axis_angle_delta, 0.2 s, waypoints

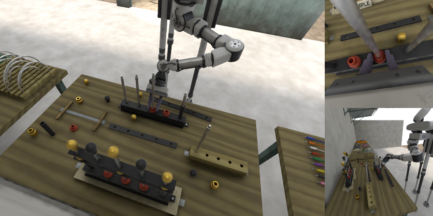R 740 -10 886, 72 0 -70, 0 -100 1, 36. Base. Camera 1247 164 1556, -61 -15 -78, -30 95 5

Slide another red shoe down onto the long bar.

position: -0.1 0.1 0.1; rotation: 0.29 0.96 0.00 0.5; gripper: 5.5
base: 0.0 0.0 0.0
